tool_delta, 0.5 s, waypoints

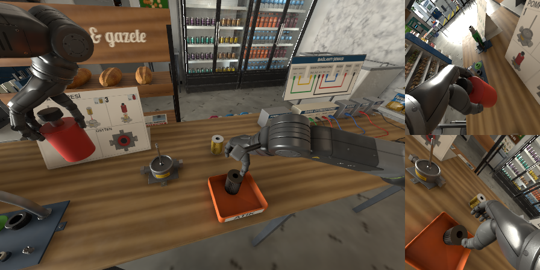R 120 365 293, 0 100 0, -38 0 92, 68, tips 15 6 124, 21 89 126, 4 88 126, -12 83 122, -28 87 109. L -366 220 285, -1 100 0, 90 1 44, 68, tips 14 -5 124, 21 -88 125, 4 -88 125, -13 -82 122, -27 -84 109. Base. Camera 499, 1 64 77, 100 -2 0

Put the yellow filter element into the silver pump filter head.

R463684504500500500510t500495500i500504500m500505500r500510499l500507498 L501500500500500500485t502465495i499521499m500511499r500503500l500500500 B500500500
